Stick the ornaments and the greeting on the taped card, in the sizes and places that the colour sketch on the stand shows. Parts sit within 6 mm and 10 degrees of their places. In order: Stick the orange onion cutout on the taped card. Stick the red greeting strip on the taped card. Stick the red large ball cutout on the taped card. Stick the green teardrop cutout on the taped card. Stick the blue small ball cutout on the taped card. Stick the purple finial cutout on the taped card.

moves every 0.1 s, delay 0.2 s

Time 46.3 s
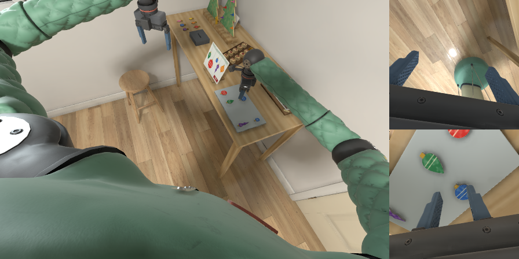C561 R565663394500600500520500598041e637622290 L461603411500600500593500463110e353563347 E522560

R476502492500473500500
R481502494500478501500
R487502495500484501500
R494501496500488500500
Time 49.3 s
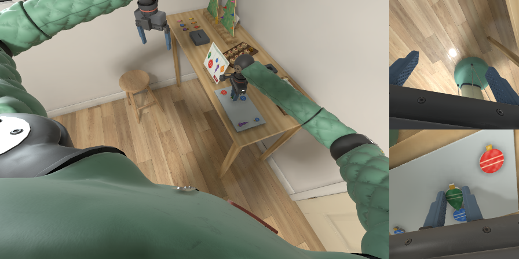C561 R559667394500600500484500599027e635619294 L461603411500600500593500463110e354563347 E522560

R529493511500533500500
R530494511500534500500
R529495511500533500500e496501502
R529496512500533500500e496501503
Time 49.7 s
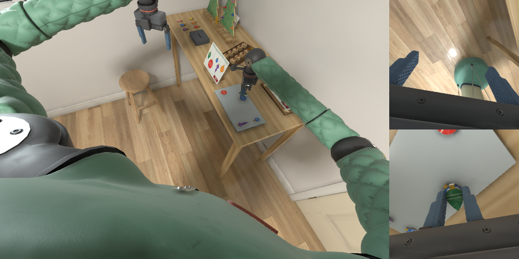C561 R571665400500600500530500595027e636621292 L461603411500600500593500463110e353563347 E522560

R530496513501534500500
R530498512501534500500
R529497512500534500500
R530498512500534499500
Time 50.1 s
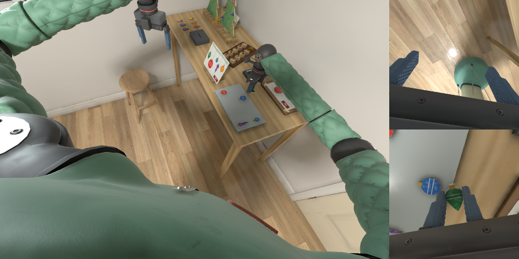C561 R582664405499600500570500571027e636622291 L461603411500600500593500463110e353563347 E522560

R529498512500533499500
R530498511500534500500
R529499511500534500500
R530500511500534500500
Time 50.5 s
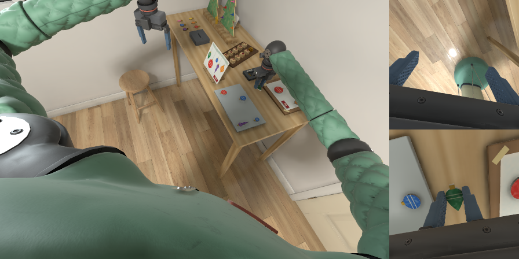C561 R594663411500600500595500530027e634623291 L461603411500600500593500463110e353563347 E522560

R529499512501533499500
R529499512501533499500
R529500512501533500500e490494513
R530500512500533500500e490492514
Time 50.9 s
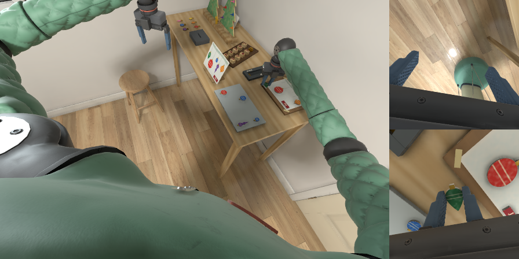C561 R606664416500600500598500482027e632624292 L461603411500600500593500463110e353563347 E522560

R530501512500534500500e489492515
R529502512500534500500
R529503511500532500500
R529503511501530499500
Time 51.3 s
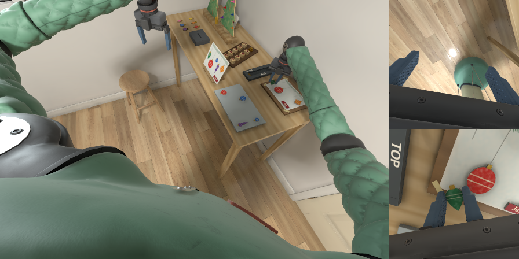C561 R618665422499600500579500438027e629623295 L461603411500600500593500463110e353563347 E522560

R524504509501526499500
R519504507501522499500
R512504504500516500500
R507503501500511500500
